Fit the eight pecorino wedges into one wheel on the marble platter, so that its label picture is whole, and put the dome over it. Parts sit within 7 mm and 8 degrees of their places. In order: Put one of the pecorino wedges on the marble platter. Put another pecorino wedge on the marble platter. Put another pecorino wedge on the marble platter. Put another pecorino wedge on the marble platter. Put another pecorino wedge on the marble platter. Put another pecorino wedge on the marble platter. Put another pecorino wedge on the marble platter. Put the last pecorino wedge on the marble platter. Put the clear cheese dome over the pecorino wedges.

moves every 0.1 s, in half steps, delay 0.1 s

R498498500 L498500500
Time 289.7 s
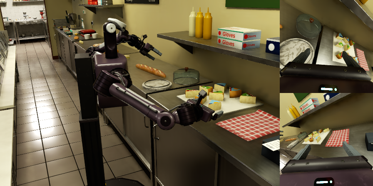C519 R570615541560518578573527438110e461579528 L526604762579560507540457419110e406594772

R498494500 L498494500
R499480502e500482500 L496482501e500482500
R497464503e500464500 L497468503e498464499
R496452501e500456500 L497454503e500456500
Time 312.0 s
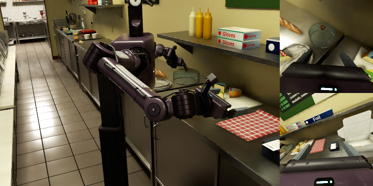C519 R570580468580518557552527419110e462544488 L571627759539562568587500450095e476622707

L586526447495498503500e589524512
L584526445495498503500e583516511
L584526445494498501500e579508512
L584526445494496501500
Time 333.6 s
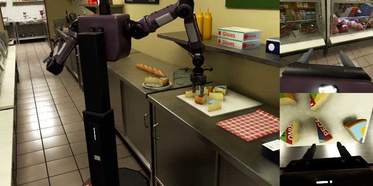C519 R583648674500600500541500409071e558513645 L311606786418557495494500600089e354600705

hold
hold
R497500497
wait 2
R498498499
hold
R500508500
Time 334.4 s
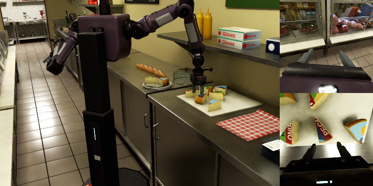C519 R583648674500600500541500409071e558513645 L311606786418557495494500600089e354600705

R502526501
R505538503
R507544502
R507542502
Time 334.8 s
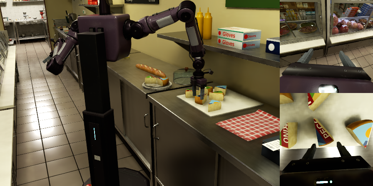C519 R584655674500600500541500409071e560518645 L310606786418557495494500600089e354600705

R504532501
R502518500
R498506500
hold
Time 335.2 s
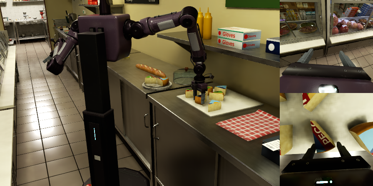C519 R585661675500600500541500409071e562526645 L311606786418557495494500600089e354600705

hold
hold
R500498498500498500475
hold
hold
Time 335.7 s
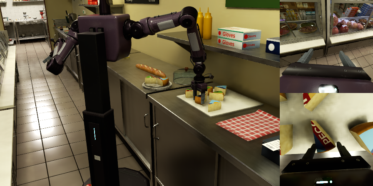C519 R585661675500600500542500409071e562526645 L311606786418557495494500600089e354600705

hold
hold
hold
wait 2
R498478500502502500500
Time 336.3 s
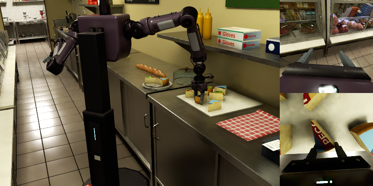C519 R585661675500600500542500409054e562526645 L311606786418557495494500600089e354600705

R497456503
R490440511500508500500
R476432522500518500500
R459440545500530500500
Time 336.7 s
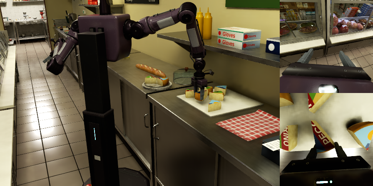C519 R585653676500600500539500408054e560519645 L311606786418557495494500600089e354600705

R442458565500540500500
R434476577500544500500
R433490580500544500500
R433496580500544502500
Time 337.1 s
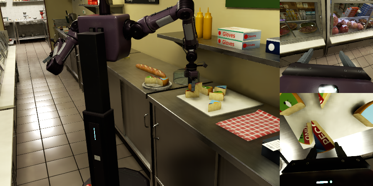C519 R573643690500600500511500401054e558517644 L310606786418557495494500600089e354600705

R431498582500546502500
R432498584500546500500
R437496581500544500500
R452496565500536500500
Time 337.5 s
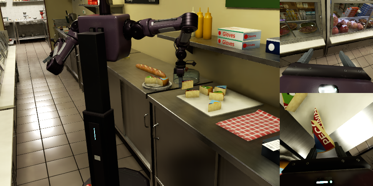C519 R557643711500600500473500404054e565546646 L311606786418557495494500600089e354600705

R466498547500528500500e502592533
R473500541500522500500e503560540
R473498541500520500500e509534547
R471498544500522500500e513514556
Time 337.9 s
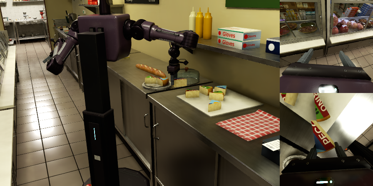C519 R550643721500600500455500411054e565560651 L311606786418557495494500600089e354600705

R474498547500524500500e514504560
R476498547500522500500e512498561
R475498549502524500500e509498564
R469496567501532498500e508500584
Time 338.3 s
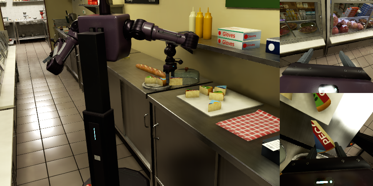C519 R544643733499600500438500422054e569561668 L310606786418557495494500600089e354600705

R463496585500540500500e503500606
R462498598500544500500e494496614
R464500599500546500500e486490612
R464498599500546500500e479480610
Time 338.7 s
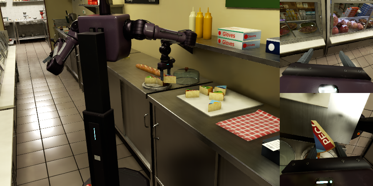C519 R538643750500600500419500441054e569561686 L310606786418557495494500600089e354600705

R468498598502546500500e470472608
R472498597502546500500e463464603
R472498599502544500500e452464602
R475498601502544500500e444470594
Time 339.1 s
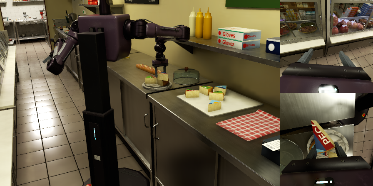C519 R530644776500600500403500478054e560553716 L310607786418557495494500600089e354600705

R479498600502546500500e435482590
R480500595500544500500e427486581
R482500589500540500500e418484579
R487498575502532500500e425490563
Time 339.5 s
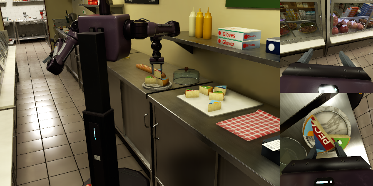C519 R526644796500600500400500508054e548550730 L310607786418557495494500600089e354600705

R491496556502522500500
R495498530502512500500
R498498509
R501498498500502500500
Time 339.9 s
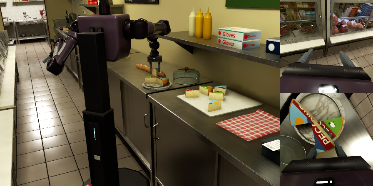C519 R523644810501600500404500526054e535550741 L310607786418557495494500600089e354600705

R501498496
hold
hold
hold
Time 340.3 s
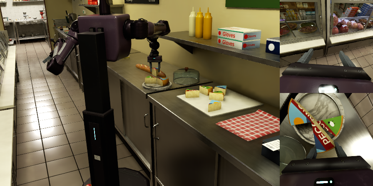C519 R523644810500600500404500527054e534550741 L310607786418557495494500600089e354600705

hold
R503498495
R504498493
hold
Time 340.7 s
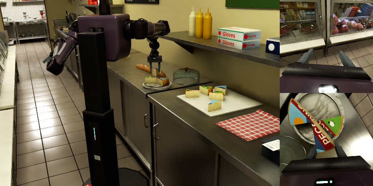C519 R523644810500600500404500527054e535550741 L310607786418557495494500600089e354600705

hold
hold
R504508501
R507520504
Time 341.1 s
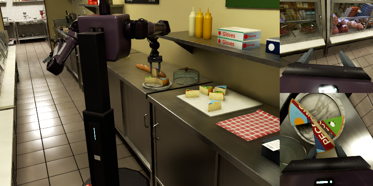C519 R524645810500600500404500527054e535550741 L310607786418557495494500600089e354600705

R504528501
R502534500502498500500
R501538498
R503536495
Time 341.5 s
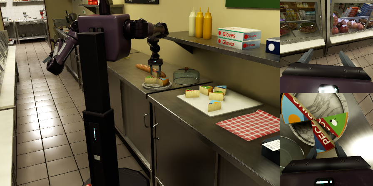C519 R524652811501600501403500526054e532554742 L310607786418557495494500600089e354600705

R501530496
R499520496500498502500
R499508496
R501500496500500500500
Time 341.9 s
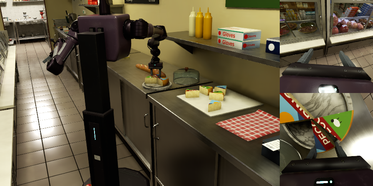C519 R524658811500600501403500525054e529558742 L310607786418557495494500600089e354600705

hold
hold
R501498496500500500518
hold
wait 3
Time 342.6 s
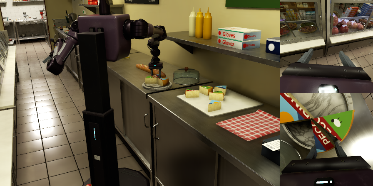C519 R525659811500600501403500525055e529559742 L310607786418557495494500600089e354600705

hold
R499500496
R488502495
R480502493500496500500
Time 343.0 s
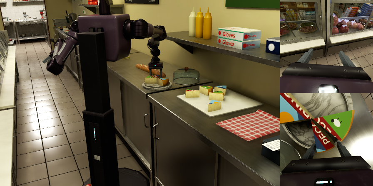C519 R524659811500600501403500525072e529559742 L310607786418557495494500600089e354600705

R478500493500486500500
R479498491500478500500
R483498490500480500500
R490498492500484500500
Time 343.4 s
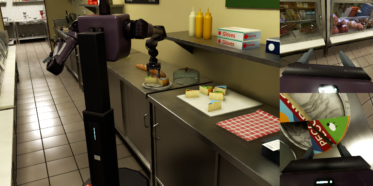C519 R520659810500600500401500516073e529558743 L310607786418557495494500600089e354600705

R495498495
hold
R499498496500500500500
hold
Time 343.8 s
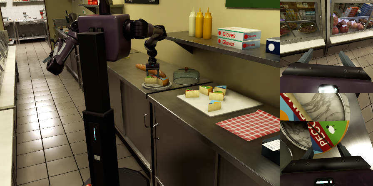C519 R518659809500600500400500509073e529558743 L310607786418557495494500600089e354600705

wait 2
R507478502500500500504
R512456507
R513436503500496502500e513462501
R513432487500490502500e534452486
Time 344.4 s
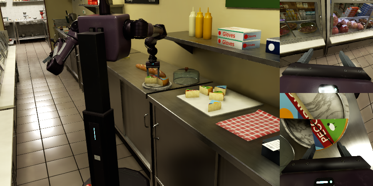C519 R519653811500600500400500508077e531553743 L310607786418557495494500600089e354600705

R528450452503478503500e571456462
R540476418504466507500
R545488405506460507500
R543492403508458506500
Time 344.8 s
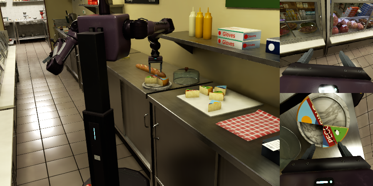C519 R526644799496600502401497488077e550545729 L310607786418557495494500600089e354600705

R541492406508458506500
R542494408509458504500
R542494408511458502500
R541494406511458502500e545482397
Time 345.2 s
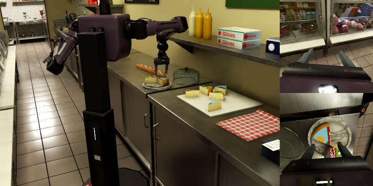C519 R534642781492599507408495460077e562542712 L310607786418557495494500600089e354600705

R544492407511458502500e535484395
R544492407512458499500e524492394
R544494407514458497500
R544496407514458497500
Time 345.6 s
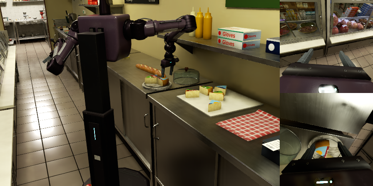C519 R543641760489599513426500432077e570539688 L310607786418557495494500600089e354600705

R542498408513458495500
R542498408515460492500
R544500407514460490500
R544500407516458488500
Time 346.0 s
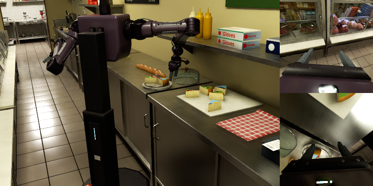C519 R553640740487597520451512413077e569542659 L310606786418557495494500600089e354600705

R542502408515460486500
R544502407515460484500
R544502409514460482500
R544504409514460480500
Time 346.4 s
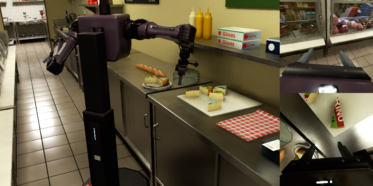C519 R563641719490595528482526405077e557548632 L310606786418557495494500600089e354600705

R544504409513460478500
R544504409513462476500
R544506409512462474500
R544506409512462472500e439490459
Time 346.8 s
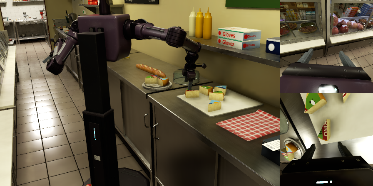C519 R574642697496593537520537409077e537547613 L310606786418557495494500600089e354600705

R547506411511462471500e445488468
R547508411509462469500e457486475
R546508409506464466500e459482485
R546508409506464464500e466486486
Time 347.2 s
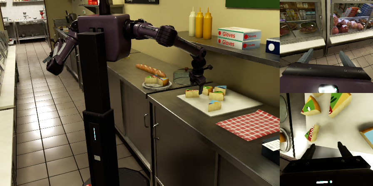C519 R584644676506589544553535423077e526544607 L310606786418557495494500600089e354600705

R547508411503464462500
R545508411501466461500
R543506414499468461500
R541506420497472464500
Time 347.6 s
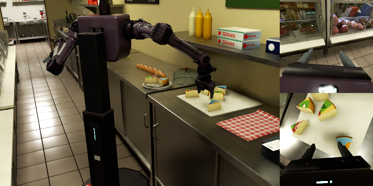C519 R594645658517586549577520439077e523541606 L310606786418557495494500600089e354600705

R534506436496480474500e498508499
R524504453496488484500e502506500
R512502474e504500499
R504500491500500498500
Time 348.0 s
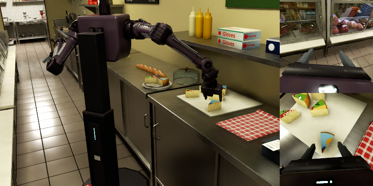C519 R601647644526582551588501453077e522541606 L310606785418557495494500600089e354600705

R500498500
hold
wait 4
R499500502
R497500505
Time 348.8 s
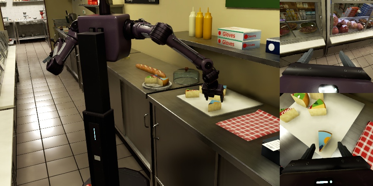C519 R602647642526582551588501453077e522541606 L310606786418557495494500600089e354600705

hold
R497498503
hold
hold
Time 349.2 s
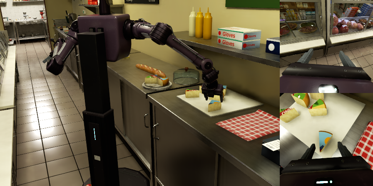C519 R601647643526582551588501453077e522541606 L310606786418557495494500600089e354600705

R508516517500500498500
R519534535
R525542545
R526544547
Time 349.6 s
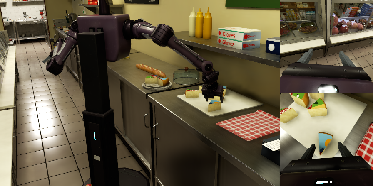C519 R603651646527582551588500453077e525544607 L310606785418557495494500600089e354600705

R520538540e531534517
R513526528e517526512
R505512513
R499502504
